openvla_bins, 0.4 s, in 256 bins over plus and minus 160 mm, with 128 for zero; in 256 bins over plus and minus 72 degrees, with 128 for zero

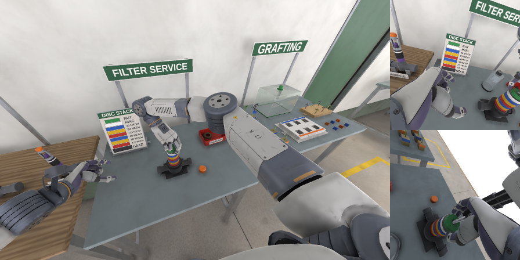R -112 83 621, 0 76 65, 82 37 -43, 49, tips 15 15 124, 24 79 125, 6 79 125, -10 40 66, -22 39 60. L -338 157 516, 59 17 79, 63 51 -58, 49, tips 15 -3 124, 15 -90 126, 6 -43 74, -10 -40 66, -21 -39 60. Base. Camera 649, 0 -76 -65

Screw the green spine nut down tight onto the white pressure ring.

128 128 128 129 130 130 88 129 137 127 128 123 128 128 124 127 128 128 128 129 128 127 128 128 128 128 128 128 129 128 128 128 128 128 128 128 128 128 128 128 128 128 128 128 128 128 128
